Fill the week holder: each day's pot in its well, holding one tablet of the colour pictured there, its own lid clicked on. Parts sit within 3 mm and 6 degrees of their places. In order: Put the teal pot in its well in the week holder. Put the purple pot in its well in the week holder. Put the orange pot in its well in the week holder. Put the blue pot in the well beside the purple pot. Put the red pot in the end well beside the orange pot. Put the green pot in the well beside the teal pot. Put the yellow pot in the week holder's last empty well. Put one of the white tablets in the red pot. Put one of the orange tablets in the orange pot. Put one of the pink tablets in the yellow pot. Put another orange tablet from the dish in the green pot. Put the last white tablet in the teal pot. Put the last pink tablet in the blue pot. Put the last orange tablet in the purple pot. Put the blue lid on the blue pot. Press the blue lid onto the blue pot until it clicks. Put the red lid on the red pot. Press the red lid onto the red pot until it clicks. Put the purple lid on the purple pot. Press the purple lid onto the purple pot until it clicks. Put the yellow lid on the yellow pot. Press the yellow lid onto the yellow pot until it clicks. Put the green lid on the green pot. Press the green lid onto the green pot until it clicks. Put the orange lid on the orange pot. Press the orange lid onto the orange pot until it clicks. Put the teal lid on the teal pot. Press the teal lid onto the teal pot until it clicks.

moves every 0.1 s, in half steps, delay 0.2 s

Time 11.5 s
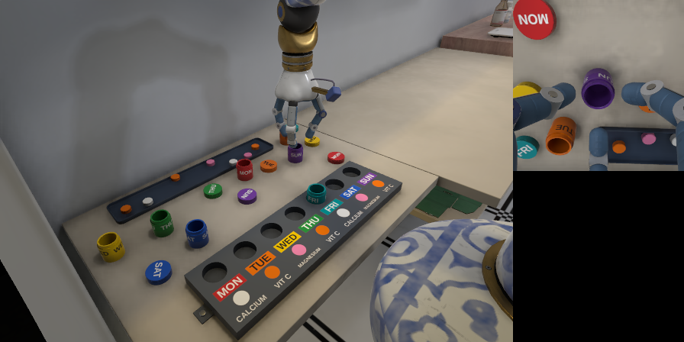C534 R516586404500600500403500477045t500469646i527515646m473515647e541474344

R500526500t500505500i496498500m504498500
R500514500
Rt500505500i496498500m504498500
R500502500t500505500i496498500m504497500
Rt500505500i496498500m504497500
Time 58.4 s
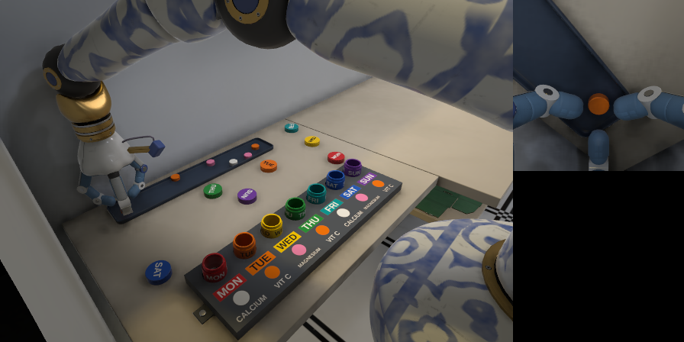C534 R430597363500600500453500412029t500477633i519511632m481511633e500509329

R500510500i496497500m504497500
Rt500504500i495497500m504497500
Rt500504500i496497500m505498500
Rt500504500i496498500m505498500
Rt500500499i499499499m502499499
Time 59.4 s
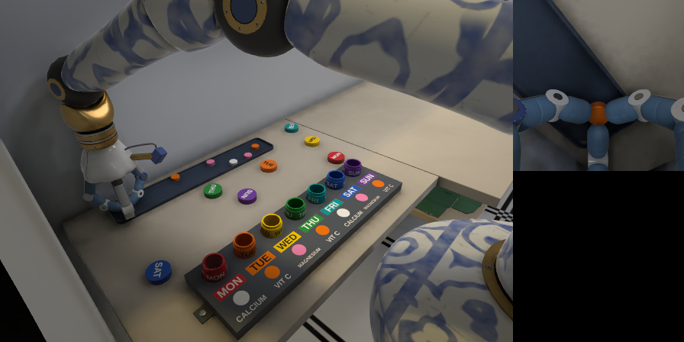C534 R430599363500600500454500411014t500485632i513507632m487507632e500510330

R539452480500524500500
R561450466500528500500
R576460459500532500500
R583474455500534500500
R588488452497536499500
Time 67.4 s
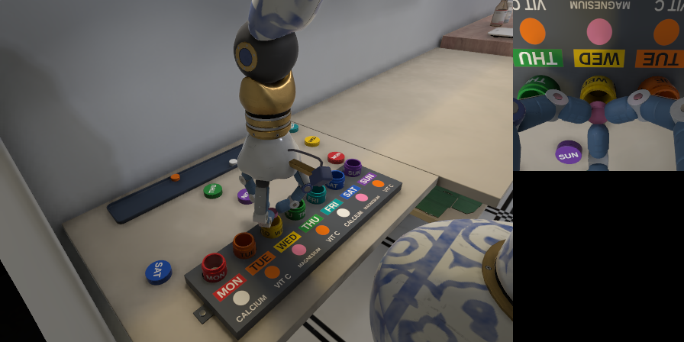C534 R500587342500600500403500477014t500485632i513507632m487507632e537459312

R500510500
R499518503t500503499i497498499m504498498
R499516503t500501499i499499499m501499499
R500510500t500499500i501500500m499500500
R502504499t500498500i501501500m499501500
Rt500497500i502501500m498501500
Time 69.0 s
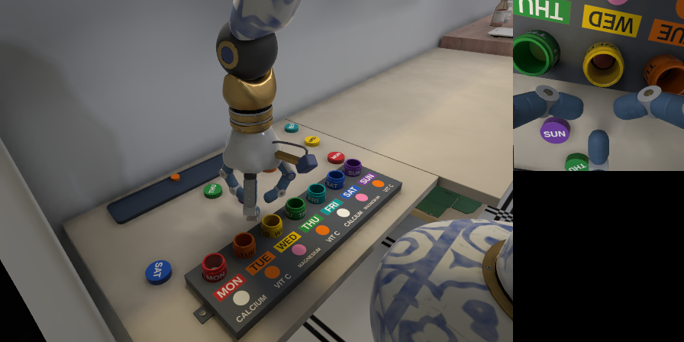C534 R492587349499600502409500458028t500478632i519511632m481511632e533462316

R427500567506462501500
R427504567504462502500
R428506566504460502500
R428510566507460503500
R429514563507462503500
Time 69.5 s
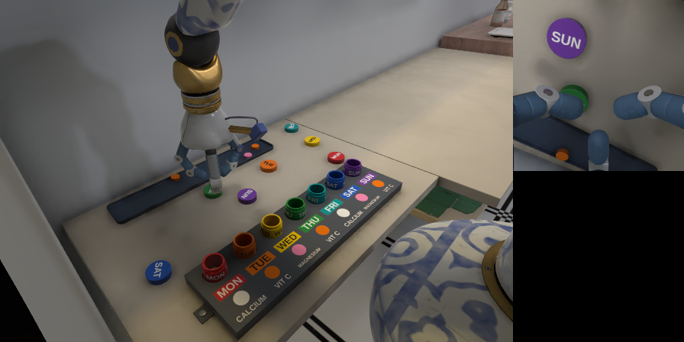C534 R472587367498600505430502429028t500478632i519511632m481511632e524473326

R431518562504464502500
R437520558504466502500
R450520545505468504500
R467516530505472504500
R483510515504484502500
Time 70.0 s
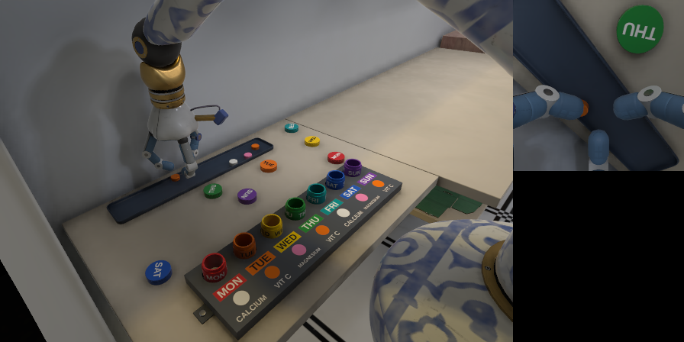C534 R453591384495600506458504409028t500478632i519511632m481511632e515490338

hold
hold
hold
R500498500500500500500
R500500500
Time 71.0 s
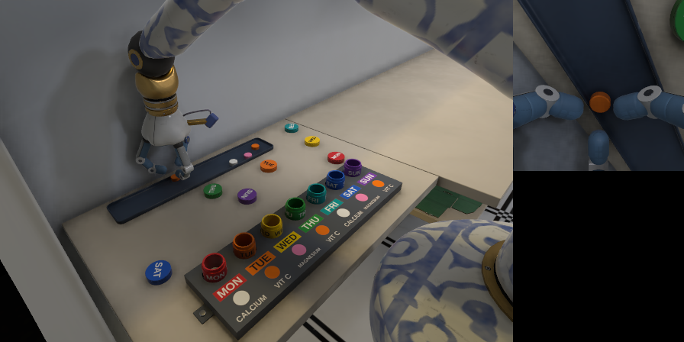C534 R449597388493599508470505405028t500478632i519511632m481511632e513498341

R500510500t500505500
R500506500t500504500i496498500m504498500
Rt500503500i496498500m504497500
Rt500503500i496498500
Rt500503500i496497500m503498500
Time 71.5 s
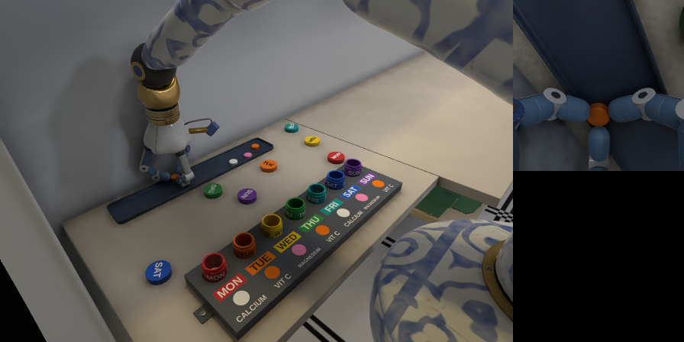C534 R449600388493599508470506405016t500484632i514508632m486508632e512500342

Rt500500499i499499499m501499499
R500498500t500502498i496498497m504498497
R502492499
R505476497498512501500t500503499i496498497m504498498
R513462494497524499500m504497498
R535450480497532499500
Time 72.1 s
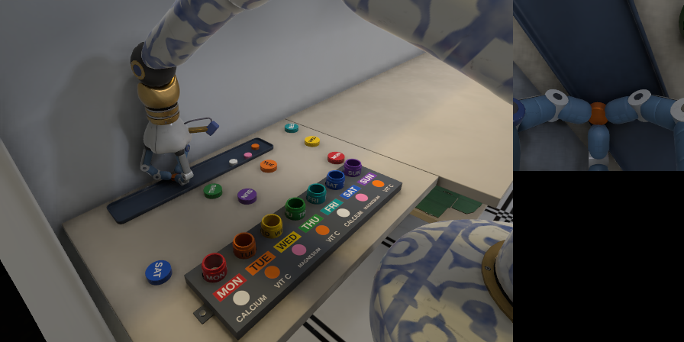C534 R449599388493599508469505405014t500485632i513507632m487508632e513498341

R559450466497534499500
R577458454496536500500e537416458
R587472448494538499500
R591486445493538497500
R593494444493538497500
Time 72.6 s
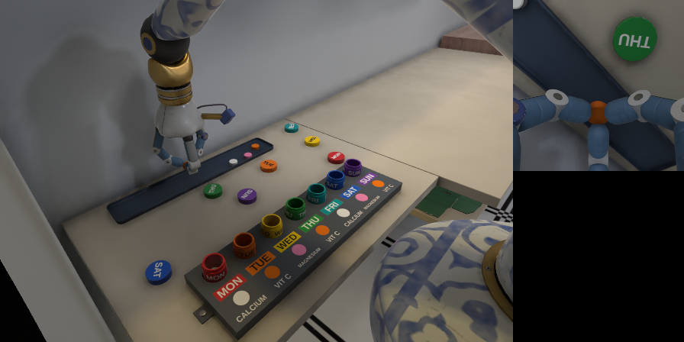C534 R462588380495600507442503418014t500485632i513507632m487507632e521479332

R591498445494538499500
R593500444496538498500
R594502443496540498500
R593502444493538497500
R589502446493536497500
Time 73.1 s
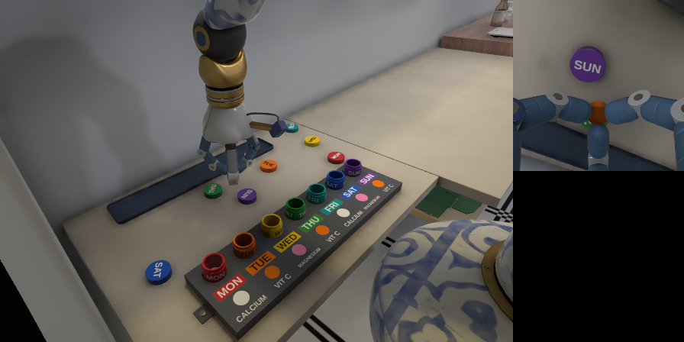C534 R487587365498600505418501443014t500485632i513507632m487507632e533465323

R584504450494536499500t500503498i497497499
R569504459494534499500
R549504472496528498500
R525502487498516497500
hold
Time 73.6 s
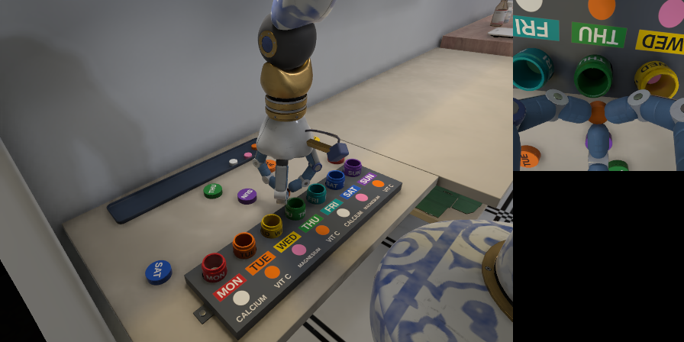C534 R508587353499600501404499473013t500485632i513507633m487507632e542458317

hold
hold
R498510501
R498518501i498498498m503498498
R498516501t500501499i499499499m501499499
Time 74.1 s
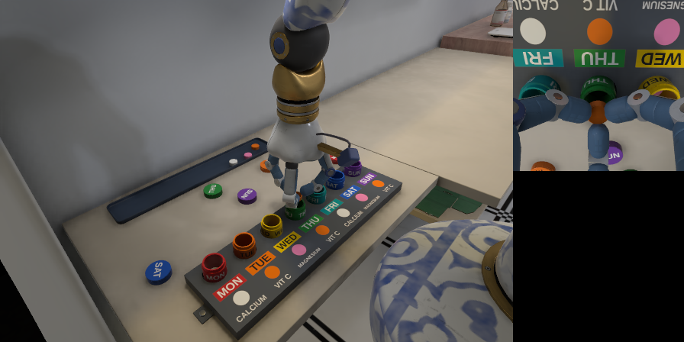C534 R510588352500600500403500477013t500485632i513507633m488507632e541459317

R500510500t500499500i501500500m499500500
Rt500498500i501501500m499501500
R500502500t500497500i502501500m498501500
Rt500494500i506504500m494504500
hold
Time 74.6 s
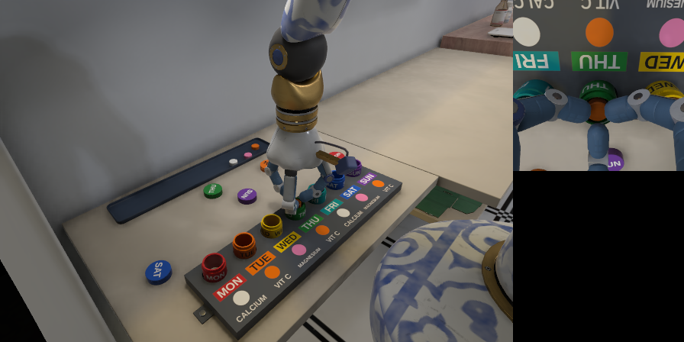C534 R510591352500600500403500477015t500483632i513507633m487508632e540460318

hold
hold
R495490510500502500500
R486482523
R472480546500504500500
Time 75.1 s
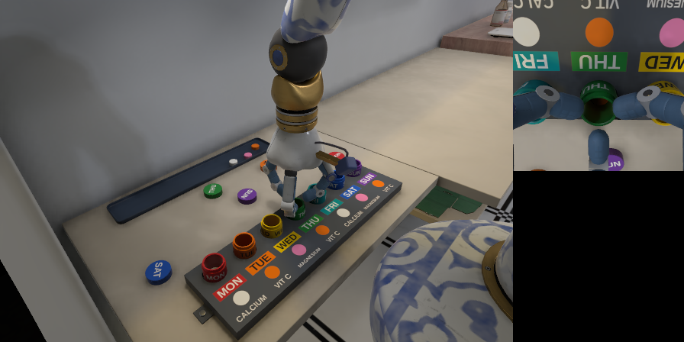C534 R510591352500600500403500477028t500478632i519511633m481511632e540460318

R460486565500506500500e474518523
R453492579500508500500e465528531
R449496584501508502500e465536538
R449498584501510502500e464540541
R449502584501510502500
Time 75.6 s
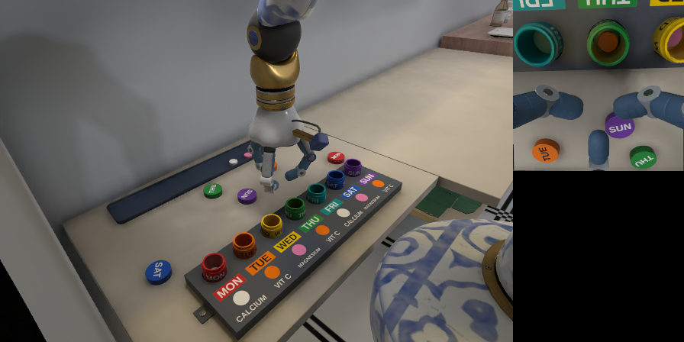C534 R502587365501600500402501482028t500478632i519511633m481511632e535464323

R449506584501510502500
R450512583501510502500
R452518577503508501500
R456522573503506501500
R465522557501504502500
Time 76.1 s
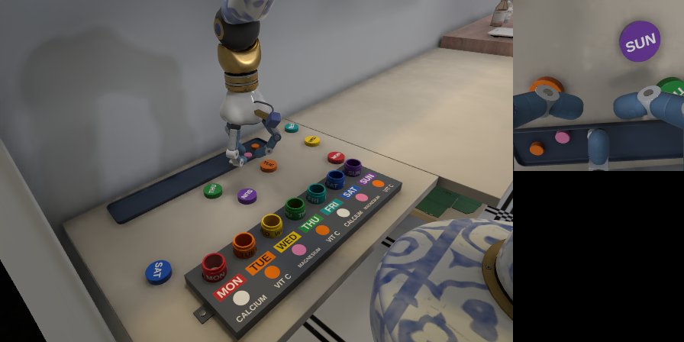C534 R488588388500600499400500491028t500478632i519511633m481511632e526477335

R477520538501504502500
R489512516
R498504504
R500500500
hold
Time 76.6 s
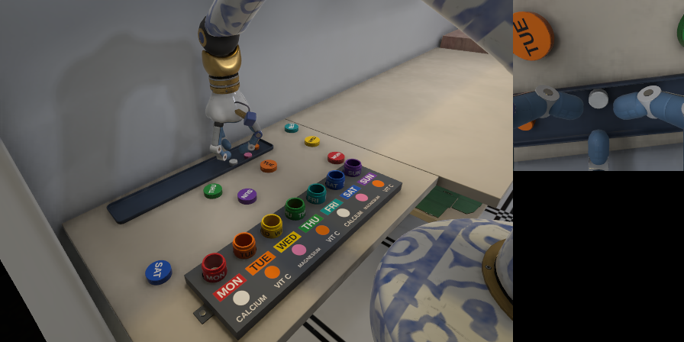C534 R480593401500600500400500495028t500478632i519511633m481511632e521489344

hold
R500510500
R501520502
R501528502
R500528500t500503500i497498500m502499500
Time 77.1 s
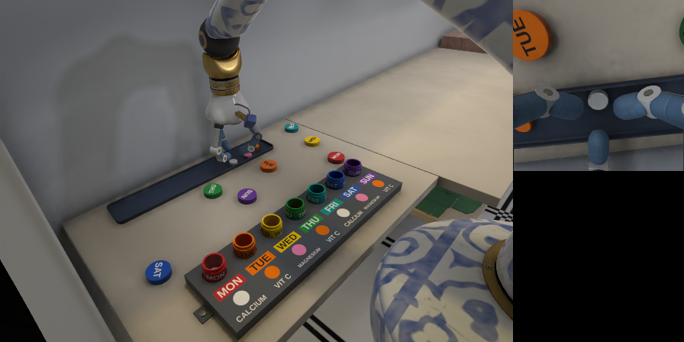C534 R480596401500600500400500495028t500478632i519511633m481511632e520490344

R500520500t500506500i495497500m504498500
R500512500
Rt500504500i495497499m504498500
Rt500503500i496498500m504498500
Ri496498500m504497500
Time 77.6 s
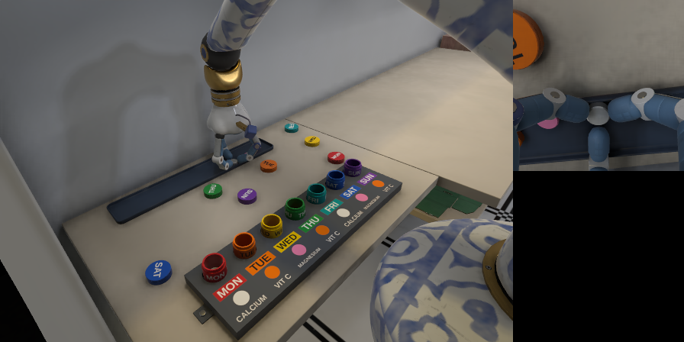C534 R480600401500600500400500495017t500484632i514508632m485509632e519493345

Rt500500501i499499501
Rt500500499i498499499m502499499
R503500501t500502498i496498497m504498497
R503494501
R505478497
R509464492500498500500
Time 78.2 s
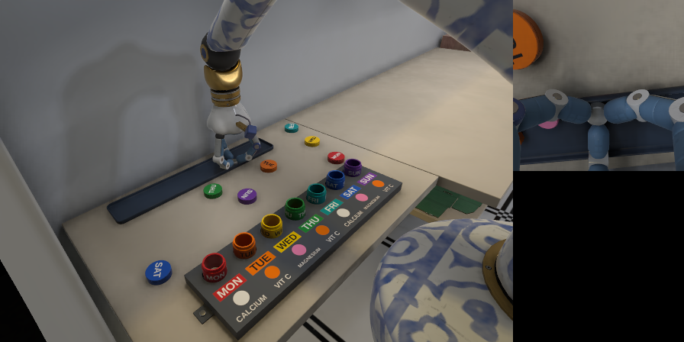C534 R480600401500600500400500495014t500484632i512507632m487508632e520493345

R526452474500496500500
R545450455500494500500
R562458440500492500500
R571470432499490498500e540432454
R574484430499490498500e538442455
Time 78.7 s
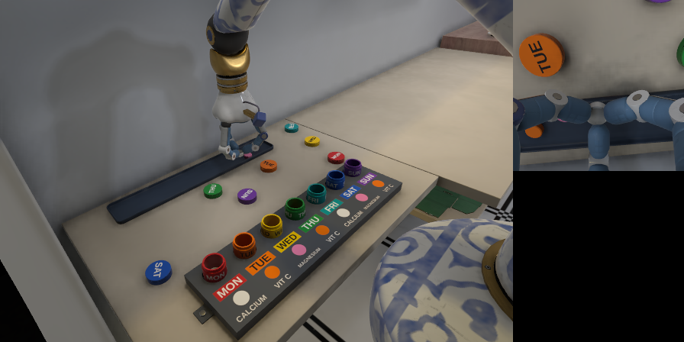C534 R487589394499600501400499491014t500484632i512507632m487508632e527478338

R573494428499490498500
R576500429497490499500
R576502429497492499500
R572502431499492498500
R566502435499492498500
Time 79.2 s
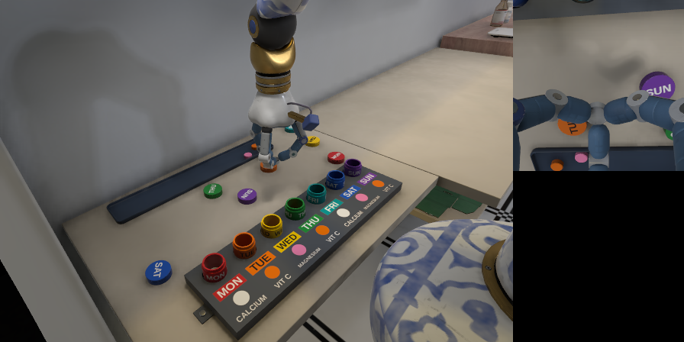C534 R507587376499600501402499482014t500484632i512507632m487508632e539464327

R553504448
R537504465
R519502481499498498500
R506500494499498498500
hold
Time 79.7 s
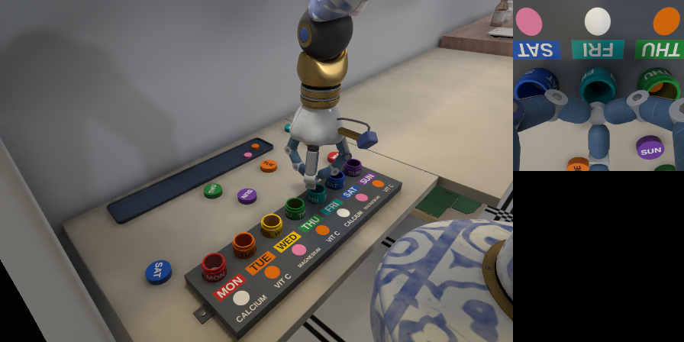C534 R521587362499600501402499478014t500484632i512507632m487508632e546458321

Ri497497498m503497498
R500502500
R500510500
R499518498t500502499i498498498m502498498
R499516498t500501499i499499499m501499499
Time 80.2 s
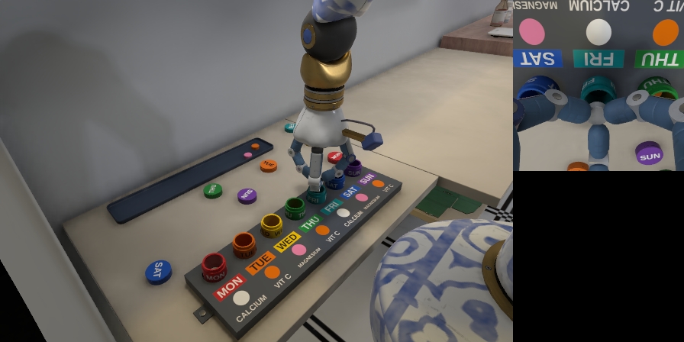C534 R521588362500600500403500477014t500484632i512507632m487508632e546458322

R499510498t500499500i500501500m500501500
R500504500i501501500m499501500
Rt500498500i502502500m498502500
Rt500494500i507504500m494503500
hold
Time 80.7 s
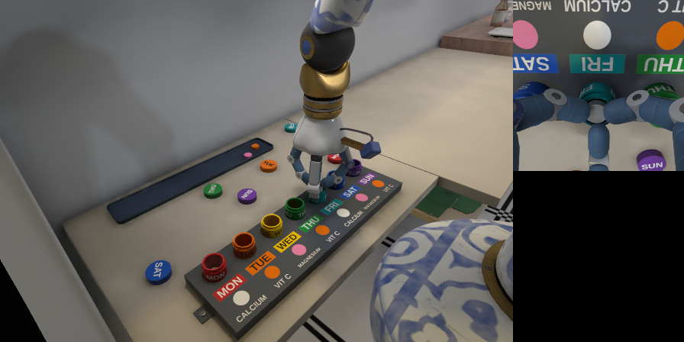C534 R521591362500600500403500477015t500483632i512507632m487508632e544460324

hold
hold
R494490509i501501501
R485482521
R470482542
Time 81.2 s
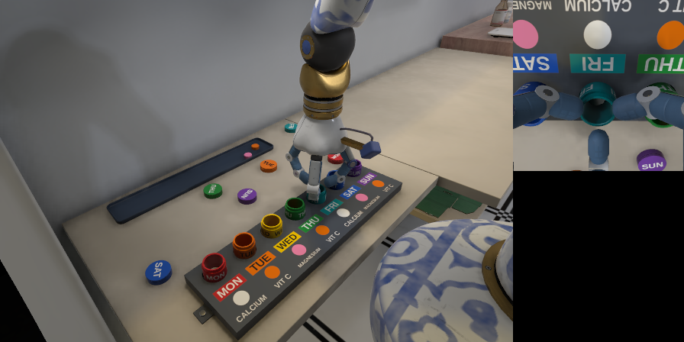C534 R521591362500600500403500477028t500478632i519511632m481511632e544460324

R458486562
R450492574
R446496579
R444498580
R444502580e461546539
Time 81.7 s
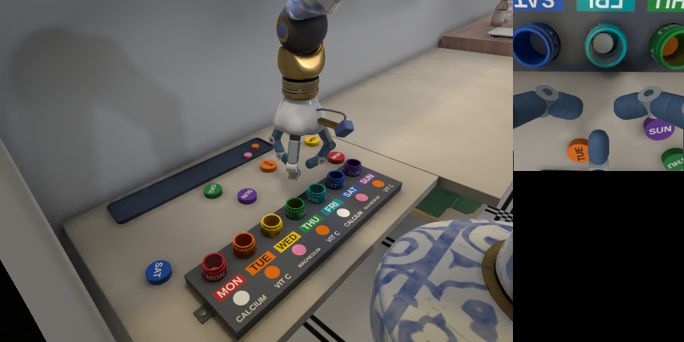C534 R512587374500600500403500477028t500477632i519511633m481511632e540463328

R444506580
R443512578
R448518575
R453522567
R464522551
